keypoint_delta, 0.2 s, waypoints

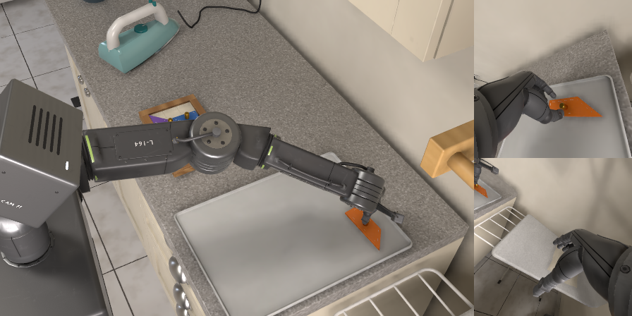R 222 753 260, 0 100 0, 93 0 37, 81, tips 13 -10 103, 18 89 104, 3 90 105, -11 90 102, -24 88 86. L 291 975 737, -1 100 0, -47 -1 -88, 15, tips 12 -20 104, 13 -59 106, 5 -37 62, -8 -34 55, -18 -32 50. Base. Camera 1937, 0 73 68, 100 0 0

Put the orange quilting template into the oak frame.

R499500501501500499501499499 L501502499504501505500501497t500500500i499500500m500500500l501500499 B500500500
